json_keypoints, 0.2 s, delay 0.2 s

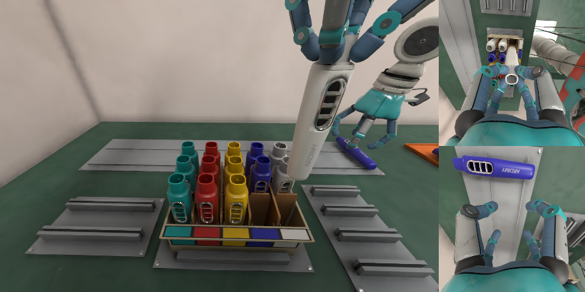R 517 -351 94, 11 3 -99, -75 66 -6, 64, tips 0 -39 123, 38 0 123, 0 39 123, -39 0 123. L 318 -98 302, -2 -3 -100, -68 -73 4, 16, tips 0 15 123, 15 0 123, 0 -15 123, -14 0 123. Base. Head 0 34. Camera 165 0 305, 83 0 -56, 0 -100 0
{"right": {"points": [504.1, -354.8, 213.3, 548.7, -379.0, 96.7, 485.9, -323.4, 91.4], "thumb": [0.0, -38.6, 123.5], "index": [38.4, 0.0, 123.4], "middle": [0.0, 38.8, 122.7], "ring": [-39.2, 0.0, 123.4]}, "left": {"points": [321.4, -94.7, 422.3, 306.1, -111.2, 303.0, 330.8, -84.6, 301.7], "thumb": [0.0, 15.1, 123.1], "index": [15.4, 0.0, 122.9], "middle": [0.0, -14.6, 122.7], "ring": [-14.4, 0.0, 123.0]}, "base": [0.0, 0.0, 0.000], "head": [0.001, 0.590]}

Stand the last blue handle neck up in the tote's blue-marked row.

{"right": {"points": [531.0, -393.1, 193.8, 559.2, -422.9, 73.4, 500.8, -362.0, 74.3], "thumb": [0.0, -38.5, 123.5], "index": [38.3, 0.0, 123.5], "middle": [0.0, 39.4, 122.6], "ring": [-39.1, 0.0, 123.5]}, "left": {"points": [306.1, -102.4, 384.8, 299.9, -110.6, 264.8, 315.2, -95.8, 264.9], "thumb": [0.0, 2.9, 116.9], "index": [-1.6, -2.0, 113.9], "middle": [0.0, 1.6, 113.7], "ring": [2.6, -2.0, 114.0]}}
